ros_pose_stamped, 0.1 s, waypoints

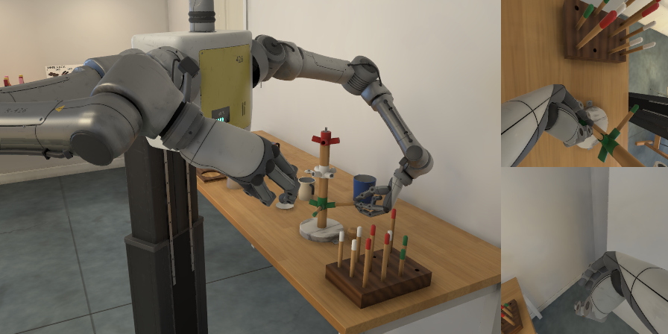R 464 -399 489, 5 64 -77, 100 -9 0, 30, tips 15 28 134, 25 73 136, 7 74 135, -11 43 72. L 343 423 129, -94 -22 -25, -32 37 87, 0, tips 17 -42 133, 25 -54 135, 6 -63 134, -11 -43 62. Base. Camera 757 -937 731, -49 81 -33, 86 52 -1
right_pose: {position: {x: 0.4642, y: -0.3993, z: 0.4886}, orientation: {x: -0.693, y: -0.634, z: -0.251, w: 0.233}}
right_gripper: {position: 0.0299}
right_thumb: {thumb_x: 0.0148, thumb_y: 0.0277, thumb_z: 0.1339}
right_index: {index_x: 0.0255, index_y: 0.0735, index_z: 0.1355}
right_middle: {middle_x: 0.0073, middle_y: 0.0741, middle_z: 0.1353}
right_ring: {ring_x: -0.0106, ring_y: 0.0430, ring_z: 0.0716}
left_pose: {position: {x: 0.3432, y: 0.4232, z: 0.1292}, orientation: {x: 0.495, y: -0.615, z: -0.265, w: 0.553}}
left_gripper: {position: 0.0001}
left_thumb: {thumb_x: 0.0173, thumb_y: -0.0423, thumb_z: 0.1333}
left_index: {index_x: 0.0255, index_y: -0.0545, index_z: 0.1354}
left_middle: {middle_x: 0.0063, middle_y: -0.0627, middle_z: 0.1345}
left_ring: {ring_x: -0.0110, ring_y: -0.0427, ring_z: 0.0621}
base: {forward: 0.0000, left: 0.0000, turn_left: 0.000}

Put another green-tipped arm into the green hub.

right_pose: {position: {x: 0.4652, y: -0.3997, z: 0.4882}, orientation: {x: -0.692, y: -0.633, z: -0.255, w: 0.235}}
right_gripper: {position: 0.0303}
right_thumb: {thumb_x: 0.0144, thumb_y: 0.0272, thumb_z: 0.1338}
right_index: {index_x: 0.0263, index_y: 0.0737, index_z: 0.1346}
right_middle: {middle_x: 0.0073, middle_y: 0.0742, middle_z: 0.1354}
right_ring: {ring_x: -0.0106, ring_y: 0.0430, ring_z: 0.0717}
left_pose: {position: {x: 0.3394, y: 0.4228, z: 0.1281}, orientation: {x: 0.495, y: -0.614, z: -0.265, w: 0.554}}
left_gripper: {position: 0.0002}
left_thumb: {thumb_x: 0.0190, thumb_y: -0.0501, thumb_z: 0.1308}
left_index: {index_x: 0.0243, index_y: -0.0525, index_z: 0.1334}
left_middle: {middle_x: 0.0063, middle_y: -0.0568, middle_z: 0.1319}
left_ring: {ring_x: -0.0110, ring_y: -0.0427, ring_z: 0.0620}
base: {forward: -0.0001, left: 0.0002, turn_left: 0.000}
